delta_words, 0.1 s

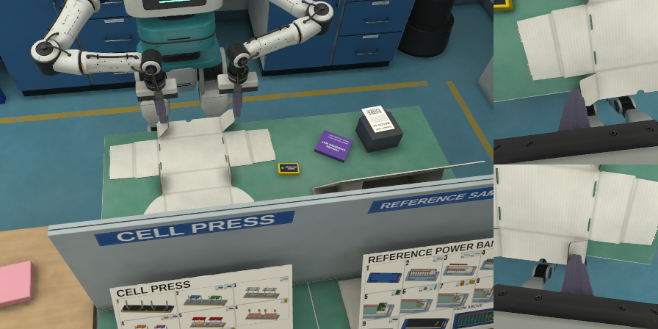R -256 1207 1079, 2 100 0, -99 2 -15, 0. L 4 1205 1117, 0 100 0, -99 0 -15, 0. Base. Camera 1272, 3 81 59, 100 -3 0

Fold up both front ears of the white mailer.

R right 18 down 6 away 2 tipright 4 L left 20 down 3 near 3 tipleft 3 open 1 B500500500
